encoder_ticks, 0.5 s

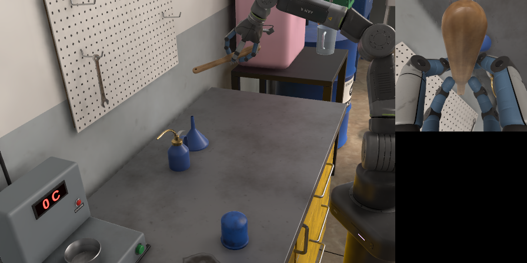R joints 123 32 91 71 143 -76 83, 277 -506 1211, 34 -39 -86, 61 78 -12, 34, tips 0 -24 145, 25 0 146, 2 26 146, -25 -1 146. Camera 842 826 1694, -25 -84 -48, -94 32 -7
3451,2408,3084,2853,3680,1182,2994,34,0,-24,145,25,0,146,2,26,146,-25,-1,146

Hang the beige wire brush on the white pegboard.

3488,2435,3138,2827,3677,1336,3430,18,0,-15,142,11,-9,139,-9,8,137,-8,10,138
